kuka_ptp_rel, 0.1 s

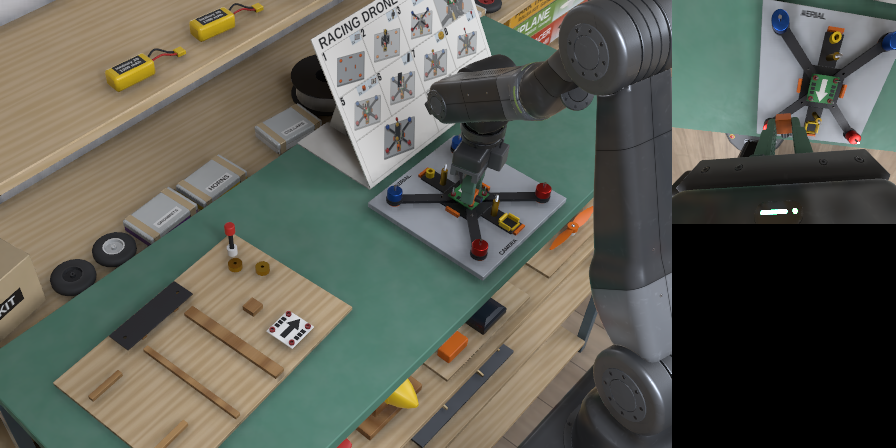R joints 15 34 93 0 53 -29, 487 -184 980, 1 0 -100, 24 -97 0, 21. Torso joints 497. Base. Camera -73 733 2004, 47 -50 -73, -72 -70 1

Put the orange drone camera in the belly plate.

PTP_REL {A1 2.72, A2 0.44, A3 0.38, A4 0.21, A5 -0.78, A6 0.22}
GRIP(0.0)
